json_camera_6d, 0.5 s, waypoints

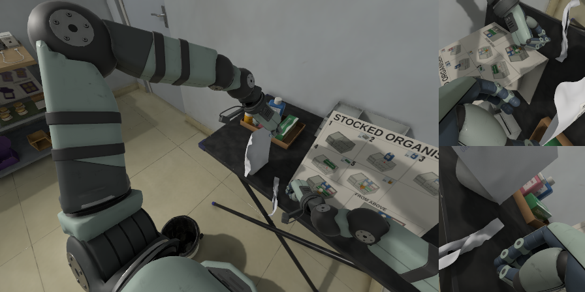R 256 172 601, 2 46 89, 5 -89 46, 0, tips 13 38 102, 21 42 105, 4 41 105, -8 35 51. L 148 -57 546, 16 16 97, -82 -53 22, 45, tips 12 -11 104, 20 -68 105, 5 -68 105, -8 -34 55. Base. Head 35 48. Camera 1327, 0 -67 -75
{"right": {"position": [0.256, 0.172, 0.601], "rotation": [-0.998, -0.036, 0.044, 0.052, -0.887, 0.459], "gripper": 0.000, "thumb": [0.013, 0.038, 0.102], "index": [0.021, 0.042, 0.105], "middle": [0.004, 0.041, 0.105], "ring": [-0.008, 0.035, 0.051]}, "left": {"position": [0.148, -0.057, 0.546], "rotation": [-0.556, 0.829, -0.051, -0.816, -0.534, 0.222], "gripper": 0.045, "thumb": [0.012, -0.011, 0.104], "index": [0.020, -0.068, 0.105], "middle": [0.005, -0.068, 0.105], "ring": [-0.008, -0.034, 0.055]}, "base": [0.000, 0.000, 0.000], "head": [0.610, 0.840]}

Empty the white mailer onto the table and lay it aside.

{"right": {"position": [0.256, 0.172, 0.601], "rotation": [-0.998, -0.036, 0.044, 0.052, -0.887, 0.459], "gripper": 0.000, "thumb": [0.013, 0.038, 0.102], "index": [0.020, 0.041, 0.105], "middle": [0.005, 0.041, 0.105], "ring": [-0.008, 0.035, 0.051]}, "left": {"position": [0.147, -0.070, 0.568], "rotation": [-0.649, 0.759, -0.061, -0.696, -0.559, 0.450], "gripper": 0.049, "thumb": [0.012, -0.008, 0.104], "index": [0.020, -0.070, 0.105], "middle": [0.005, -0.071, 0.105], "ring": [-0.008, -0.034, 0.055]}, "base": [0.000, 0.000, 0.000], "head": [0.610, 0.840]}
